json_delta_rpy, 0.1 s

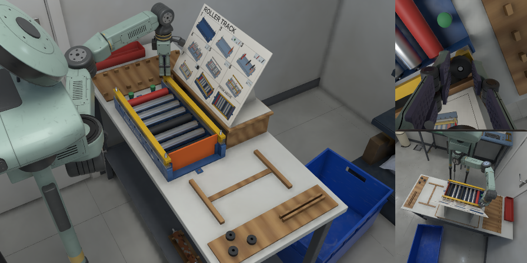R 695 394 130, 0 0 -100, 48 88 0, 27. Base. Camera 86 -857 1076, 38 62 -68, 86 -52 1

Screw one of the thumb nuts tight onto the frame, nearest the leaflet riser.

{"arm": {"position": {"x": 0.4, "y": 0.3, "z": -0.1}, "rotation": {"roll": 0.2, "pitch": -0.3, "yaw": -8.2}, "grip": 0.13}}
